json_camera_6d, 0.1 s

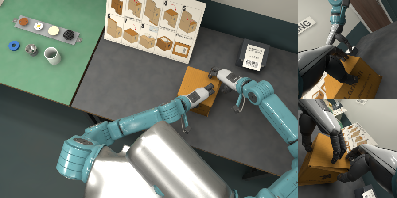R 278 -64 1216, -12 16 98, -61 -79 5, 62, tips 15 9 124, 21 85 125, 4 85 125. L 219 -3 1213, 32 5 95, -71 67 21, 69, tips 15 -5 124, 21 -89 125, 4 -89 125. Base. Camera 2102, 0 -32 -95
{"right": {"position": [0.278, -0.064, 1.216], "rotation": [-0.786, 0.587, -0.195, -0.606, -0.794, 0.053], "gripper": 0.062, "thumb": [0.015, 0.009, 0.124], "index": [0.021, 0.085, 0.125], "middle": [0.004, 0.085, 0.125]}, "left": {"position": [0.219, -0.003, 1.213], "rotation": [0.622, 0.742, -0.249, -0.714, 0.668, 0.209], "gripper": 0.069, "thumb": [0.015, -0.005, 0.124], "index": [0.021, -0.089, 0.125], "middle": [0.004, -0.089, 0.125]}, "base": [0.000, 0.000, 0.000]}

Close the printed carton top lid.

{"right": {"position": [0.278, -0.064, 1.216], "rotation": [-0.785, 0.587, -0.196, -0.606, -0.794, 0.053], "gripper": 0.062, "thumb": [0.015, 0.009, 0.124], "index": [0.021, 0.085, 0.125], "middle": [0.004, 0.085, 0.126]}, "left": {"position": [0.218, 0.000, 1.221], "rotation": [0.621, 0.741, -0.255, -0.723, 0.667, 0.180], "gripper": 0.054, "thumb": [0.014, -0.006, 0.124], "index": [0.021, -0.089, 0.125], "middle": [0.005, -0.083, 0.126]}, "base": [0.000, 0.000, 0.000]}
